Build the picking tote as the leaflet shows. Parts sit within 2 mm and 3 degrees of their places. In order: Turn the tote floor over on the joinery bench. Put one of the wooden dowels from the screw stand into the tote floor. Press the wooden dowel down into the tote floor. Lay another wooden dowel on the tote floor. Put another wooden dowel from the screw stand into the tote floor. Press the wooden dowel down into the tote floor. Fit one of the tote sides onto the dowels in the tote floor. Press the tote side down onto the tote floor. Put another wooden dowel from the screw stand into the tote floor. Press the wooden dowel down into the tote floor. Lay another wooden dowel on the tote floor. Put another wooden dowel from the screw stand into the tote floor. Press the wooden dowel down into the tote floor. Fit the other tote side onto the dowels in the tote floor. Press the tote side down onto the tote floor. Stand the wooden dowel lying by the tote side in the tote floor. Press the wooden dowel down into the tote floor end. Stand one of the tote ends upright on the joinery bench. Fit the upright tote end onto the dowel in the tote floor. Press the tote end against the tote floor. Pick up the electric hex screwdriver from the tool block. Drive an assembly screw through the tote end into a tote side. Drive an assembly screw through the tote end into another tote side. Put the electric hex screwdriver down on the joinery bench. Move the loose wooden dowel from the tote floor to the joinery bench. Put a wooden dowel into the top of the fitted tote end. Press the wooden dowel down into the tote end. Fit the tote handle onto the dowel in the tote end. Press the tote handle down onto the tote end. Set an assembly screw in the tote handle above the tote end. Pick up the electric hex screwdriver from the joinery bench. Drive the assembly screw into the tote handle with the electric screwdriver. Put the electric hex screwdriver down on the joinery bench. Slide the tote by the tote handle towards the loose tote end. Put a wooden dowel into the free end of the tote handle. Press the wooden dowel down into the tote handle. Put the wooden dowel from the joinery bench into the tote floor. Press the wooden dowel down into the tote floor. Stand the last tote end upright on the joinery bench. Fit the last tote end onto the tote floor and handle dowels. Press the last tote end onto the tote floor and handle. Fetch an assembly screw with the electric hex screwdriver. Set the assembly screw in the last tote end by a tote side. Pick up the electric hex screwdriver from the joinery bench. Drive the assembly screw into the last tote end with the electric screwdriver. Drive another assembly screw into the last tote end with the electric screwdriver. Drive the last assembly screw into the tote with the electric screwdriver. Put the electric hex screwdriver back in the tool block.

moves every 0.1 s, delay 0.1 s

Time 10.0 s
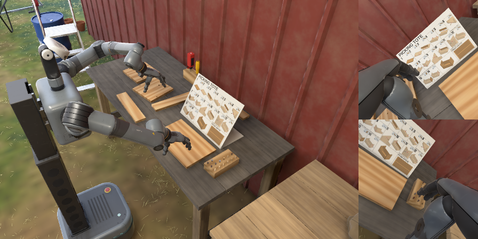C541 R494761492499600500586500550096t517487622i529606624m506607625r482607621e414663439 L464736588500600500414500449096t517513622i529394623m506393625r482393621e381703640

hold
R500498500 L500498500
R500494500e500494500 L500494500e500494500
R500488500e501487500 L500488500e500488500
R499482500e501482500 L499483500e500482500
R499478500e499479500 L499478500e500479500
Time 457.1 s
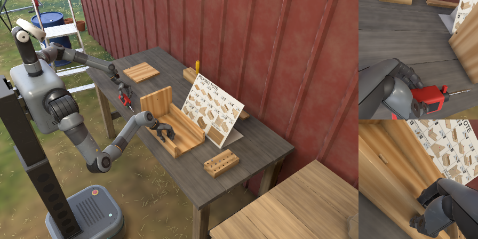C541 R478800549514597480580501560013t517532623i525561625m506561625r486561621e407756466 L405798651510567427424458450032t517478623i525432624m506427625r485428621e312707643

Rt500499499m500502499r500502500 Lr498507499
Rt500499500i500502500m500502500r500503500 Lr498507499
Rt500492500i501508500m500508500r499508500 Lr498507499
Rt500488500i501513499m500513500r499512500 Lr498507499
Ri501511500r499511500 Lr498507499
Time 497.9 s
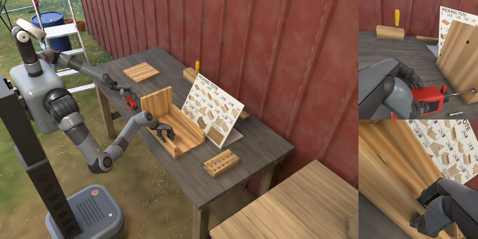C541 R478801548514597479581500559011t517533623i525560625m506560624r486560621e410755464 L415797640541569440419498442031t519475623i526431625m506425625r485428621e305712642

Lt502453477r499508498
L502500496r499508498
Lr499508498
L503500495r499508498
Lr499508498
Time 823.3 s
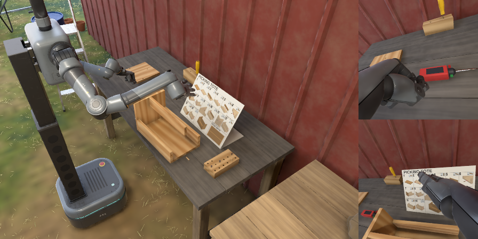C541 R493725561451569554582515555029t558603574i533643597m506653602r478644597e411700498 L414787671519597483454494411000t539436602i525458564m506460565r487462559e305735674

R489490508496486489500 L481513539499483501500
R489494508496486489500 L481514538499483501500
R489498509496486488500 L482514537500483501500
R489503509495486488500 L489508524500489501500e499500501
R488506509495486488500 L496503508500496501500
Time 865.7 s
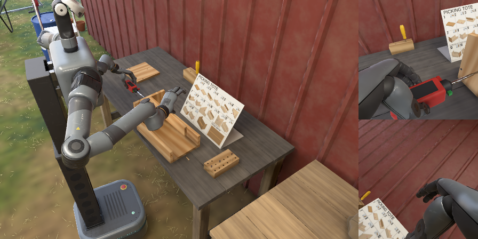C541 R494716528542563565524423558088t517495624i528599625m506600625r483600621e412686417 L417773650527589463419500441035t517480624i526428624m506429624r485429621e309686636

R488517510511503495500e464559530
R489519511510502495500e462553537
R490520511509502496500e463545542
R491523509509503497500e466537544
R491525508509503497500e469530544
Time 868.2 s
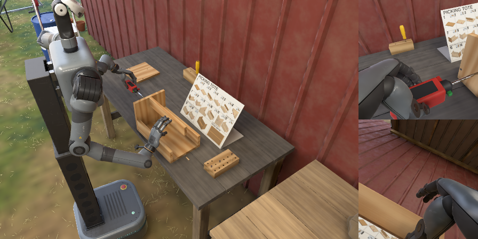C541 R479770545564508576507400505088t517495624i528599625m506600625r483600621e386738479 L417773650527589463419500441035t517480624i526428624m506429624r485429621e309686636

hold
R508501507
R515502514 L500499500
R517502516500500501500
R515502515
R513502515e517504502
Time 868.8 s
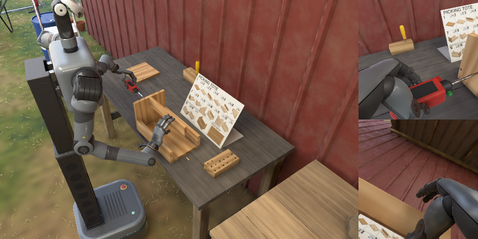C541 R484771549564508576507400505088t517495624i528599625m506600625r483600621e391739482 L417773650527589463419500441035t517480624i526428624m506429624r485429621e309686637

R511501513e516503500
R507501507
R502500502
L500499500
Rt500503500i500498500m500497500r500498500
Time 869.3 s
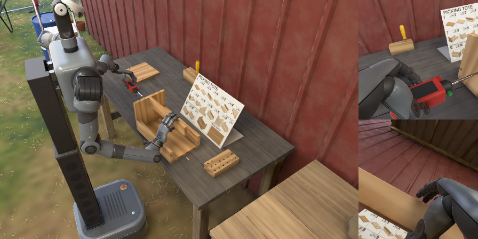C541 R489772555564509576507400505088t517495624i528599625m506600625r483600621e396741483 L417773650527589463419500441035t517480624i526428624m506429624r485429621e309686637

Rt500505500i500496500m500495500r500496500
Rt500505500i500496500m500495500r500496500
Rt500504500i500496500m500495500r500496500
Rt500505500i500496500m500495500r500496500
Ri500496500m500495500r500496500
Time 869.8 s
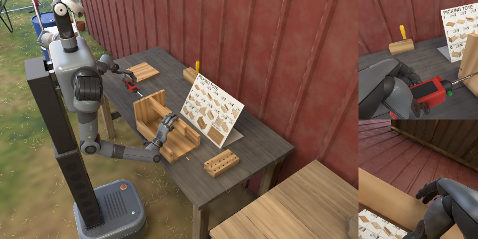C541 R489772555564509576507400505077t517500624i528594625m506594625r483595621e396741483 L417773650527589463419500441035t517480624i526428624m506429624r485429621e309686637

Rt500504500i500496500m500495500r500495500
R500500500t500504500i500496500m500495500r500495500
Rt500504500i500496500m500495500r500495500
Rt500504500i500496500m500495500r500495500
Rt500504500i500496500m500499500r500495500
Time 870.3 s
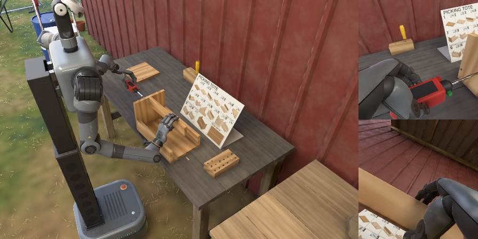C541 R489772555564509576507400505064t517506624i527588625m506586625r484588621e396741483 L417773650527589463419500441035t517480624i526428624m506429624r485429621e309686637

Rt500499500i500496500r500495500
Rt499500500i500501500r500500499
Rt501522498i499489499m500493499r500498500
Rt503545490i498477497m500487498r500495500
Rt506557480i497468493m500482496r501491500
Rm500482496
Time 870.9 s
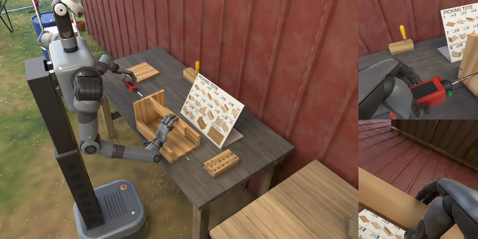C541 R489772555564509576507400505058t517510624i527584625m506585624r484585621e396741483 L417773650527589463419500441035t517480624i526428624m506429624r485429621e309686637

Rt506556478i497466492m500479495
hold
hold
Rt507556478
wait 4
R500499499
hold
hold
L503499496500501500500
L506498492
L507498491
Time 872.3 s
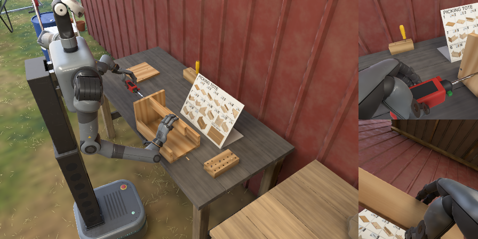C541 R489772555564509576507400505058t516510624i527584625m506585624r484585621e396741483 L418773650526589463419500442035t517480624i526428624m506429624r485429621e309686637

L506499493
L504499494500501500500
L503498495
L502498497500500500500
hold
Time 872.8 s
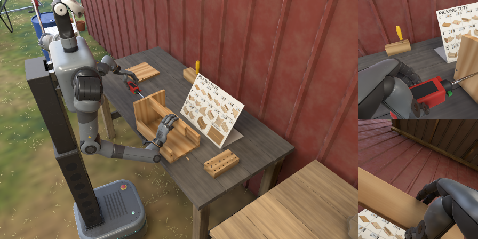C541 R489772555564509576507400505058t516510624i527584625m506585624r484585621e396741483 L421773646526589463418500443035t517480624i526428624m506429624r485429621e310689636

hold
hold
L501500500
hold
L501500499t508447473
Rt508556478r500491499 L502500498
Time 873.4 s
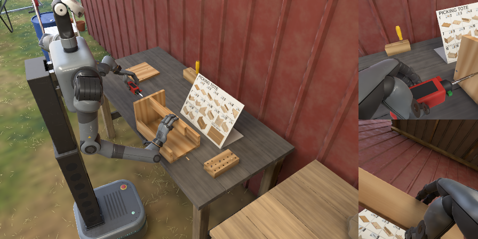C541 R489772555564509576507400505058t516510624i527584625m506585624r484585621e396741483 L421773646526589463418500442035t517480624i526428624m506429624r485429621e310690636

hold
hold
L500499499
L501499498
hold
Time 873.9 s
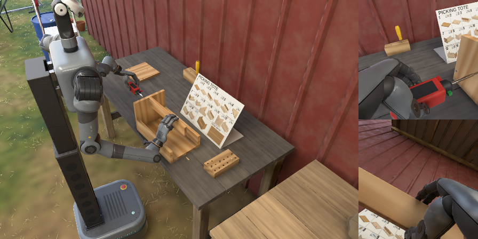C541 R489772555564509576507400506058t517510624i527584625m506584624r484585621e396741483 L422774645526589463418499442035t517480624i526428624m506429624r485429621e310691636

L501498498
L501498498
L501498498
L502498497
hold
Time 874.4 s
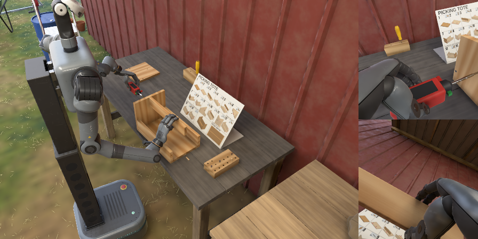C541 R489772555564509576507400506058t517510624i527584625m506584624r484585621e396741483 L422774645526589463418500442035t517480624i526428624m506429624r485429621e310691636

hold
L502498496
L503498495
L503498495
L503498494
L503499495
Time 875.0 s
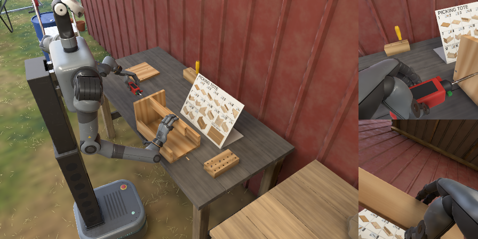C541 R489772555564509576507400506058t517510624i527584625m506584624r484585621e396741483 L423774644526589463418499442035t517480624i526428624m506429624r485429621e311692635

hold
hold
hold
L503498495
hold
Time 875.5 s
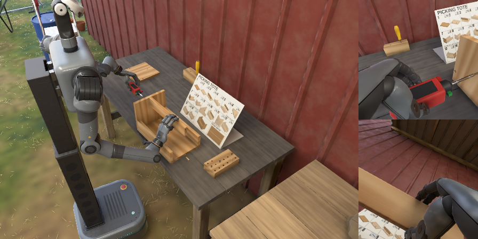C541 R489772555564509576507400505058t517510624i527584625m506584624r484585621e396741483 L423774644525589463418499442035t516480624i526428624m506428624r485429621e311693635

hold
hold
L503498495
Le501502500
R499500500500499501500
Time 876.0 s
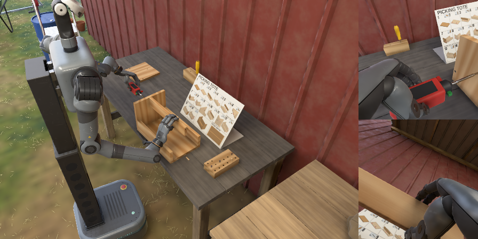C541 R489772555564509576507400505058t517510624i527584625m506584624r484585621e396741483 L423774644525589463418499442035t516480624i526428624m506428624r485429621e311693635

L503499494
R499500500499500501500
Rt509557478m500480496r500491499
L503498495
hold
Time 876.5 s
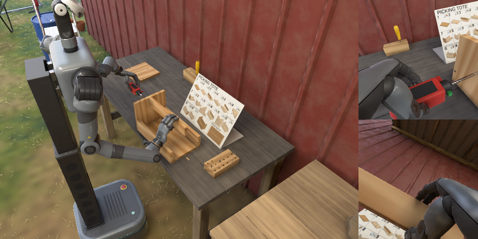C541 R489772554564510576508400506058t517510624i527584625m506584624r484585621e396741483 L423774644525589463418499442035t516480624i526428624m506428624r485429621e311693636

L503498494
hold
R498500501500500502500 L503498494
hold
Lt510447473r500508498
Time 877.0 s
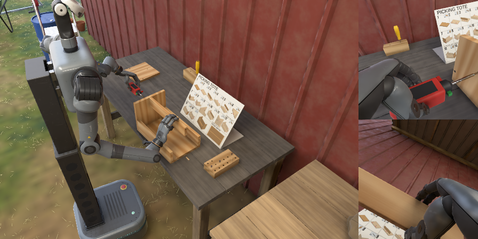C541 R489771554564510576508401506057t517510624i527583625m506584624r484584621e396741483 L423774643525589463419499442035t516480624i526428624m506428624r485429621e311693635

R499500501499499501500
hold
hold
hold
hold
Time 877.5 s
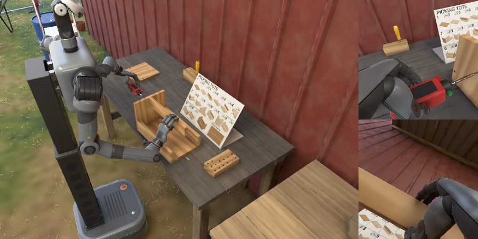C541 R489771554564510576508401507057t517510624i527583625m506584624r484584621e396741482 L423774643525589463418499442035t517480624i526428624m506429624r485429621e311693636

hold
hold
hold
hold
hold
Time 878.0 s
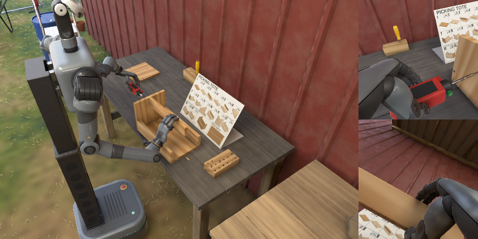C541 R489771554564510576508401507057t517510624i527583625m506584624r484584621e396741482 L423774643525589462418498442035t517480624i526428624m506429624r485429621e311693636

hold
hold
hold
hold
hold
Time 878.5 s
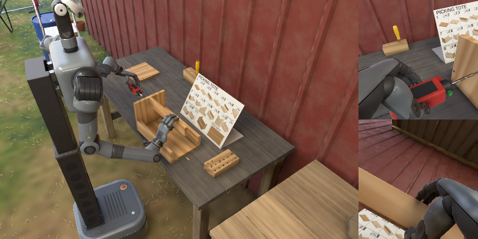C541 R489771554564510576508401507057t517510624i527583625m506584624r484584621e396741482 L424774643525589462418498442035t518480624i526428624m506429624r485429621e311693636

hold
hold
hold
hold
hold
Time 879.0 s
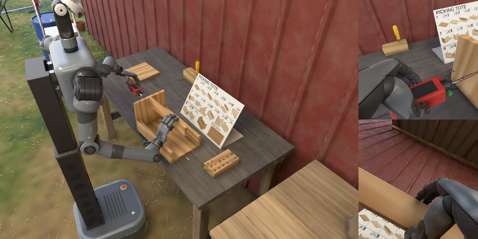C541 R489771554564510576508401507057t517510624i527583625m506584624r484584621e396741482 L424774643525589462418498443035t518480624i526428625m506429624r485429621e311693636

hold
hold
hold
hold
hold
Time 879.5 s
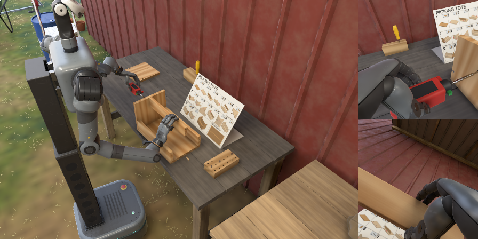C541 R489771554564510576508401507057t517510624i527583625m506584624r484584621e396741482 L424774642525589462418498443035t518480624i526428625m506429624r485429621e311693636

hold
Lt507448473r500508498
hold
hold
hold
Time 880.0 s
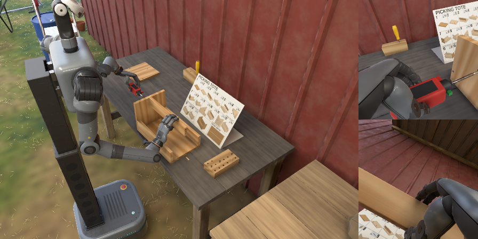C541 R489772554564510576508401507057t517510624i527583625m506584624r484584621e396741482 L424774642525589462418498443035t518480624i526428625m506429624r485429621e311693636

hold
hold
hold
hold
hold
